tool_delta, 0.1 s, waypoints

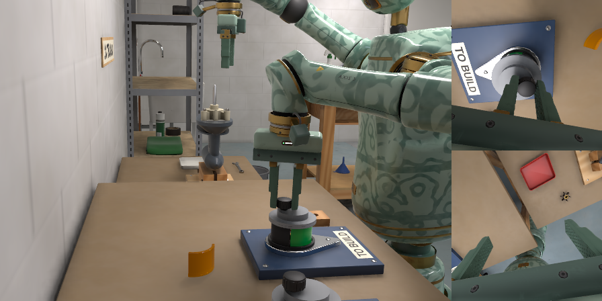R 7 66 1333, 0 100 0, 11 0 99, 110. L 107 272 807, -1 100 0, -99 -1 16, 25. Base. Camera 375, 1 22 97, 100 -2 0

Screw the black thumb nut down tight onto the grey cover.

R500500500 L500500500500499554491 B500499500
